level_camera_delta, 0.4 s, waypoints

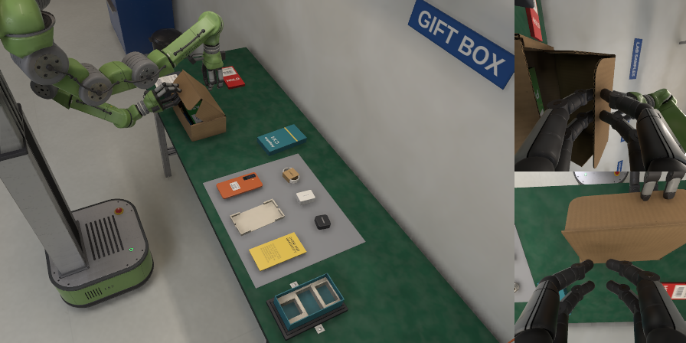R -128 918 1326, 0 100 0, -42 0 91, 17, tips 18 -17 147, 18 16 147, -18 17 146, -18 -17 147. L -275 977 1361, 85 -32 41, -28 -95 -14, 0, tips 18 6 144, 18 -8 146, -18 -8 146, -18 6 143. Base. Camera 1133, 4 73 68, 100 -5 0

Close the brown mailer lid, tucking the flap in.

R492507500500497500501i500500500m500500500r500500500 L502512502493498514501t500500500i500498499m500498499r500501500 B500500500
